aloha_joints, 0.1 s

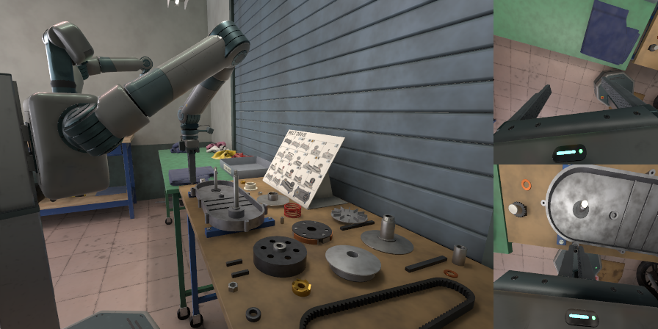R joints 127 20 -128 131 -74 52 -64, 440 -84 912, 0 0 -100, -39 -92 0, 11. L joints -20 130 28 84 126 -95 13, 538 522 1185, 0 0 -100, 0 -100 0, 128. Torso joints 624. Base. Camera -85 -962 1188, 67 71 -21, 73 -69 -1
[-0.344, 2.264, 0.488, 1.470, 2.202, -1.666, 0.224, 1.00, 2.225, 0.356, -2.235, 2.280, -1.300, 0.900, -1.118, 0.08, 0.624, 0.000, 0.000, 0.000]

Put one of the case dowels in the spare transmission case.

[-0.344, 2.264, 0.488, 1.470, 2.202, -1.666, 0.223, 1.00, 2.194, 0.360, -2.228, 2.282, -1.338, 0.910, -1.093, 0.00, 0.624, 0.000, 0.000, 0.001]
